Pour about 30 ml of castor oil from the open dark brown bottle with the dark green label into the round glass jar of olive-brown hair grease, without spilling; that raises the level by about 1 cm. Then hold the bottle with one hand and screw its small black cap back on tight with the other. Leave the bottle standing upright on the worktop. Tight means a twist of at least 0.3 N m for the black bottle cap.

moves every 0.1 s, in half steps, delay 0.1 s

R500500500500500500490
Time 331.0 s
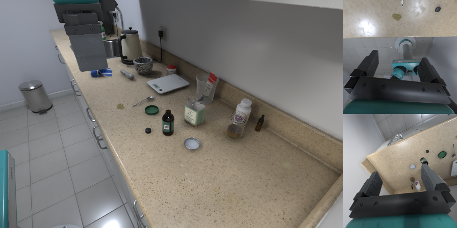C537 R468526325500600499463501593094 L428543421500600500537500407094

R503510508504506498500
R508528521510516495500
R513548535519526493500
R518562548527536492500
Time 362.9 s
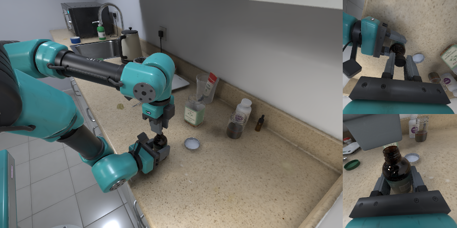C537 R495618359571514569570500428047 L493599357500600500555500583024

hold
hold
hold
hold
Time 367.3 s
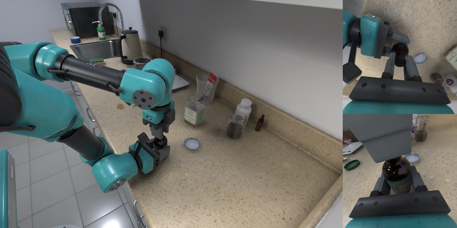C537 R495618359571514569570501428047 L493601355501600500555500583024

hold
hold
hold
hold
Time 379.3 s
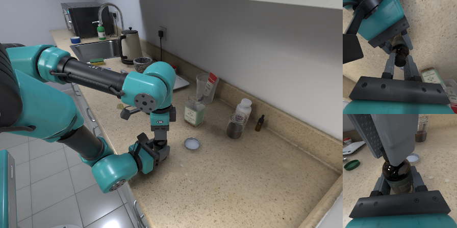C537 R495618359571514569570500428047 L494603355501600500495500600024

hold
hold
L500500500500500500500
hold
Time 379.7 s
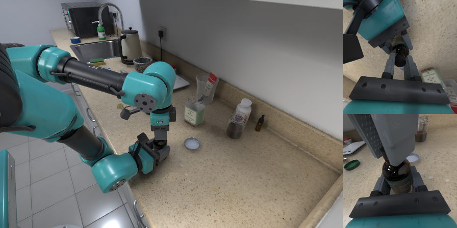C537 R495618359571514569570500428047 L494603355500600500495500600024

hold
hold
L500500500500500500510
hold
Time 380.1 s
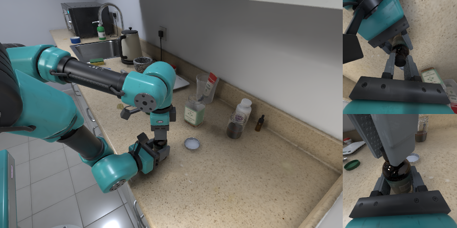C537 R495618359571514569570500428047 L494603355500600500495500600030

hold
hold
L500500500500494500500
L500504498500480500500
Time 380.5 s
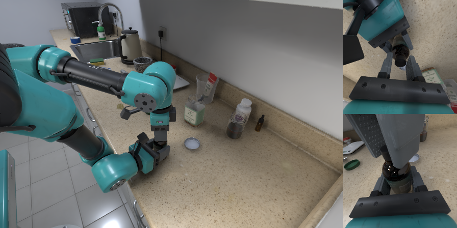C537 R495618359571514569570500428047 L494603355500600500494500600034

L500506498500460500500
L500504500500430500500
L500502500498408500500
L500500500498398500500
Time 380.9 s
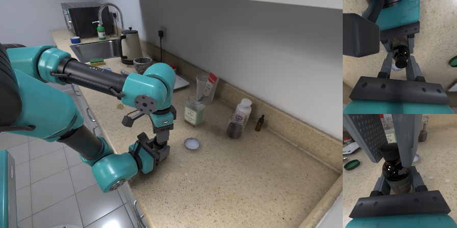C537 R495618359571514569570500428047 L494604355500600500448500585034

L500500500500394500500
L500500500500396500500
L500500500498396500500
L500500500498396500500
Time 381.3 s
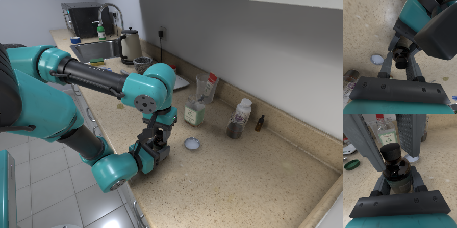C537 R495618359571514569570500428047 L494604355501600500403501523034

L500500500500396500500
L500500500500396500500
L500500500498396500500
L500500500498394500500
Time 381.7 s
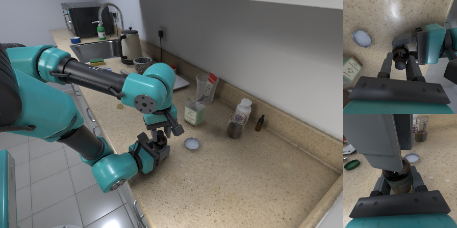C537 R495618359571514569570500428047 L494604355501600500415501447034

L500500500500396500500
L500500500500396500500
L500500500498410500500
L500500500498450500500
